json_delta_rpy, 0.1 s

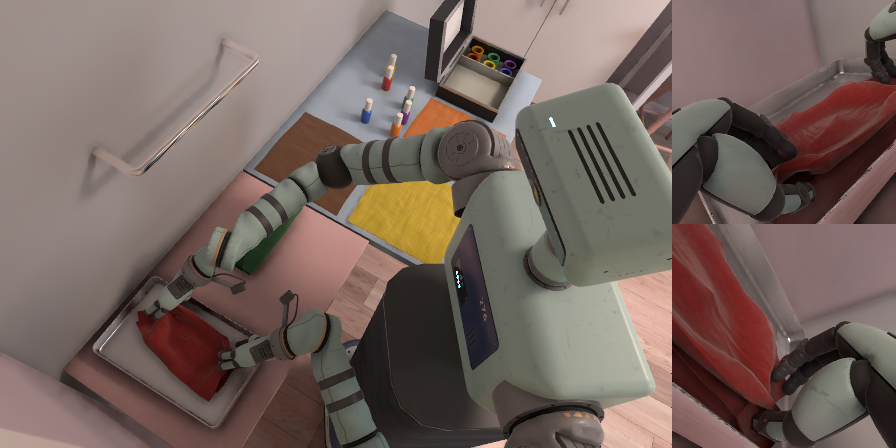R 621 -105 26, 41 -7 -91, 67 70 25, 27, tips 13 20 104, 18 60 105, 3 59 105. L 477 -15 24, 49 -29 -82, -76 -60 -24, 24, tips 13 -23 104, 18 -60 106, 3 -60 105. Base. Camera 379 240 969, -11 -50 -86, -99 4 11

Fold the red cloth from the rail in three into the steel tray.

{"right": {"position": {"x": -0.7, "y": -1.0, "z": -0.1}, "grip": 0.39}, "left": {"grip": 0.38}}
